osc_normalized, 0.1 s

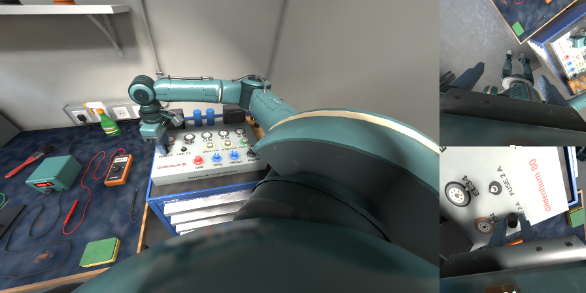R 480 -220 84, 0 0 -100, -58 81 0, 27. L 360 142 490, 0 0 -100, 0 -100 0, 110. Base. Head -49 44. Camera 82 -62 456, 46 -54 -70, -76 -65 0

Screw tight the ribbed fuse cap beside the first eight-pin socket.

[0.000, 0.000, 0.000, 0.000, 0.000, 0.000, 0.74, 0.000, 0.000, 0.000, 0.000, 0.000, 0.000, -1.00, 0.000, 0.000, 0.000, 0.000, 0.000]
